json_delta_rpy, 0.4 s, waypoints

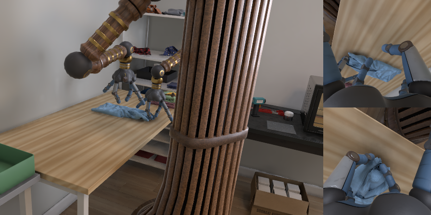R 420 -33 810, 0 0 -100, -28 96 0, 26, tips 0 -23 179, 146 0 158, 0 23 178, -145 0 158. L 382 208 949, 0 1 -100, -36 93 0, 42, tips 0 31 179, 146 0 157, 0 -30 179, -146 0 157. Base. Camera -981 888 1427, 78 -54 -32, -54 -83 9

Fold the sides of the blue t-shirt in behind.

{"right": {"position": {"x": 0.2, "y": 0.0, "z": 0.3}, "grip": 0.10, "thumb": {"thumb_x": 0.0, "thumb_y": 4.7, "thumb_z": -1.2}, "index": {"index_x": 1.0, "index_y": 0.0, "index_z": 0.0}, "middle": {"middle_x": 0.0, "middle_y": -4.0, "middle_z": -0.4}, "ring": {"ring_x": -1.0, "ring_y": 0.0, "ring_z": 0.0}}, "left": {"index": {"index_x": -0.3, "index_y": 0.0, "index_z": -0.1}, "middle": {"middle_x": 0.0, "middle_y": 0.5, "middle_z": 0.1}, "ring": {"ring_x": -0.3, "ring_y": 0.0, "ring_z": 0.1}}}
